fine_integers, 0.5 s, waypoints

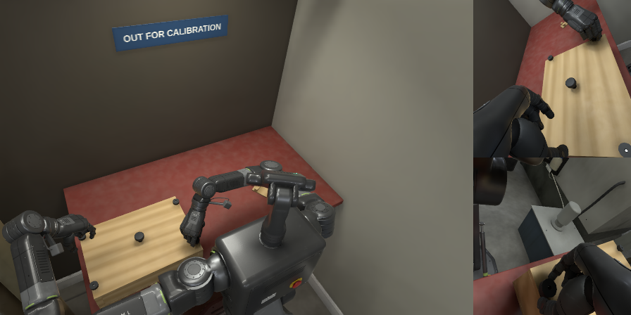R 259 119 961, 0 0 -100, -64 77 0, 17, tips 16 24 124, 15 68 126, 7 44 69, -10 41 62, -21 41 56. L 336 479 1103, 0 0 -100, -41 91 0, 28, tips 15 -17 124, 15 -77 126, 7 -43 74, -10 -40 66, -22 -39 60. Base. Camera -318 369 2026, 59 -41 -69, -49 -87 9
25920,11860,96144,10699,-29512,1,1720,1625,2387,12448,1486,6773,12581,664,4441,6938,-1019,4122,6219,-2131,4080,5632,33645,47910,110267,6616,-30679,-41,2787,1544,-1715,12429,1458,-7676,12555,651,-4328,7402,-963,-4018,6566,-2165,-3883,5965,0,0,0

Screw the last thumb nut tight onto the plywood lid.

25975,11836,96220,10692,-29520,8,0,283,3708,12356,2825,5489,12432,658,4435,6942,-1026,4120,6183,-2126,4085,5588,33665,47942,110213,6472,-30721,-27,2861,1567,-1744,12450,1459,-7664,12557,652,-4316,7371,-965,-4027,6575,-2149,-3883,5969,33,4,1
